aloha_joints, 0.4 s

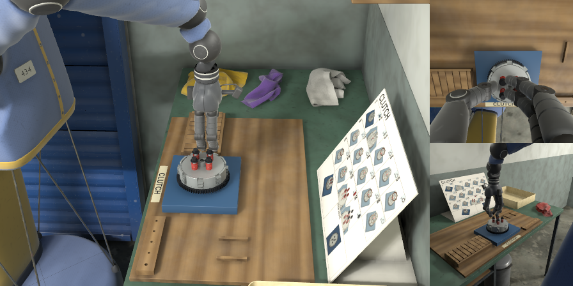R joints 130 24 -125 117 -59 25 -98, 670 -74 947, 1 0 -100, 12 -99 0, 12, tips 0 -18 177, 15 17 178, -15 16 178. Torso joints 553. Base. Camera 1049 -1318 1805, -23 80 -56, 96 26 -3
[2.275, 0.410, -2.187, 2.036, -1.024, 0.431, -1.717, 0.08, 0.000, -0.018, 0.177, 0.015, 0.017, 0.178, -0.015, 0.016, 0.178, 0.553, 0.000, 0.000, 0.000]

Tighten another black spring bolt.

[2.310, 0.378, -2.259, 2.053, -0.942, 0.426, -2.492, 0.02, 0.000, -0.012, 0.177, 0.015, 0.011, 0.178, -0.015, 0.011, 0.178, 0.552, 0.000, 0.000, 0.000]
